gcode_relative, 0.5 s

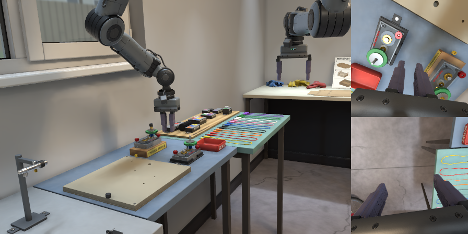R 508 -95 1100, 0 0 -100, 0 100 0, 94. L 302 359 921, 0 0 -100, -14 99 0, 22. Base. Camera -828 -188 1239, 89 40 -21, 40 -91 -6

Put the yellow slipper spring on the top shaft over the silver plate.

T2 G91 G1 X-36.9 Y102.0 Z-26.0 A-0.1 B0.1 C-10.8 S21.9
